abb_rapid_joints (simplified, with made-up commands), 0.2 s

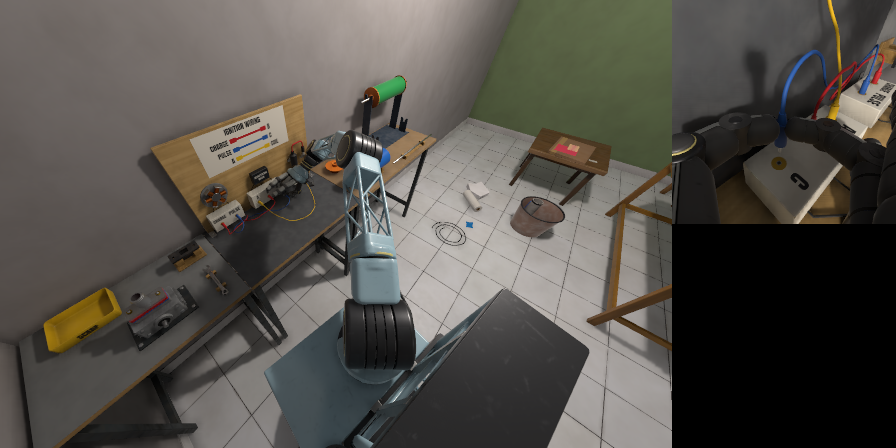R joints 39 71 28 58 18 75 -128, 856 -191 52, 4 74 -67, -12 67 73, 4, tips 0 -16 158, 30 105 172, 0 11 160, -30 95 176. Torso joints 531. Base. Camera 1 154 830, 52 -41 -75, -62 -78 0
MoveAbsJ [39.4,70.7,28.0,57.7,17.9,74.7,-128.5], v10, fine, tool0;
g_MoveTo 3.7;
Set_thumb [0.0,-16.2,157.7];
Set_index [30.3,105.4,171.8];
Set_middle [0.0,10.8,160.3];
Set_ring [-30.3,94.7,175.9];
Set_torso [530.6];
Set_base [0.0,0.0,0.0];

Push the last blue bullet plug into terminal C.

MoveAbsJ [37.8,71.9,27.5,54.2,17.2,77.2,-127.2], v80, fine, tool0;
g_MoveTo 0.0;
Set_thumb [0.0,2.5,145.3];
Set_middle [0.0,-19.2,137.3];
